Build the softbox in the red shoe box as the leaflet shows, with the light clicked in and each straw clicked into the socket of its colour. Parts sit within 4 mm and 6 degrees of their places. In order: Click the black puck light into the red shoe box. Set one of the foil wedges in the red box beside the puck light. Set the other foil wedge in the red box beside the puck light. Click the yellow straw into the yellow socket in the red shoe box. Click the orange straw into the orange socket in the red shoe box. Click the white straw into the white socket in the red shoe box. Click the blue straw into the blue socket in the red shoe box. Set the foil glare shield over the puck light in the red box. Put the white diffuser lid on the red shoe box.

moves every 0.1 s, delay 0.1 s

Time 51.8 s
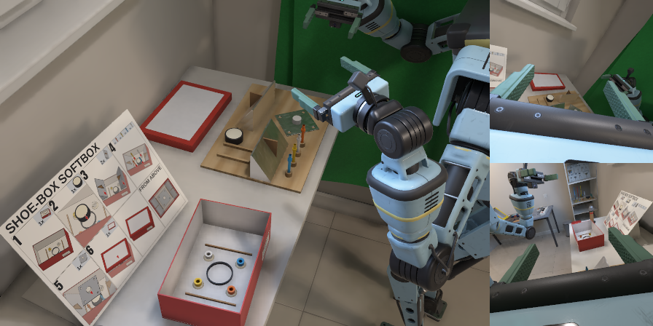C544 R551663548463507407407498537110e632704606 L533635456445506584580476554110e585705400

B500505499
B500508499
B499510499
B499513499
B499515499
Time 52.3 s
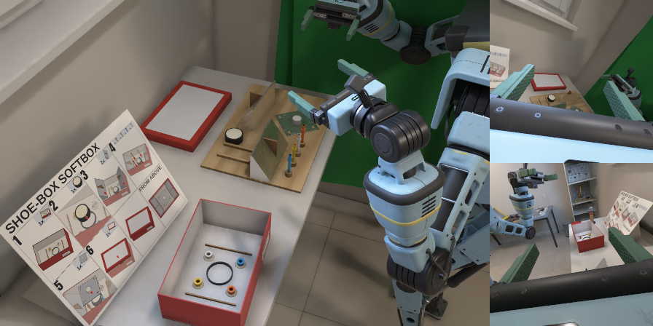C544 R549662545463507407407498537110e631704602 L531635453446506584581476554110e583705396

B500517498
B500519498
B499521498
B499523498
B499525497
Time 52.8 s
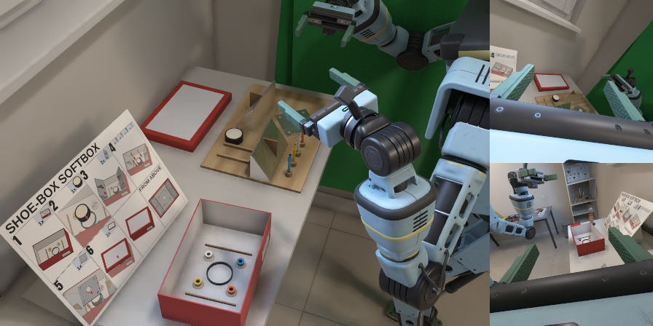C544 R544662536462507408407498538110e626704592 L525635444446506584581476554110e577705387

B499527497
B499529497
B499530497
B498532497
B498533497
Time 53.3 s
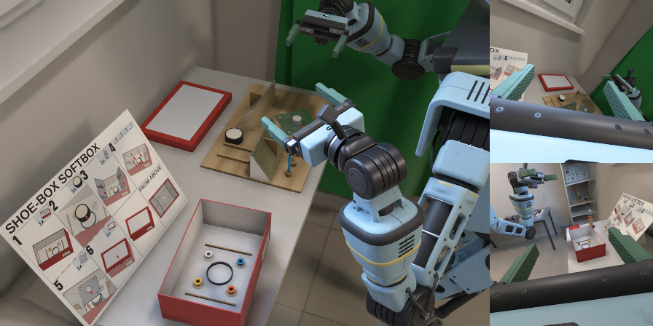C544 R537662523461507408408498539110e620704579 L517635431447506585582476553110e568705374

B499535497
B499536496
B499537496
B499537496
B498538496
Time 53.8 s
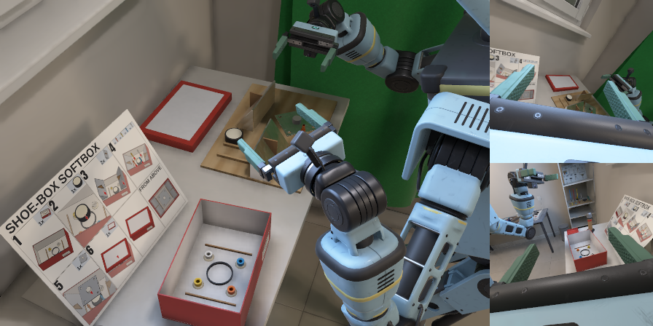C544 R527662507460507409408498540110e611704562 L507635416448506585582476551110e557705357

B498539496
B498539496
B499540496
B499540496
B499540496
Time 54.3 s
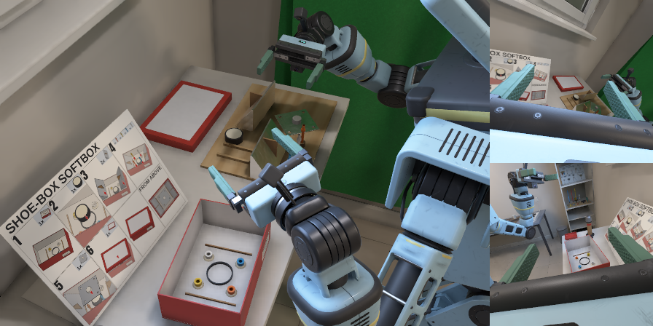C544 R517662490458507409409498541110e602704543 L495635399450506586583476550110e544705340

B498540496
B498540496
B498539497
B499538497
B499538496
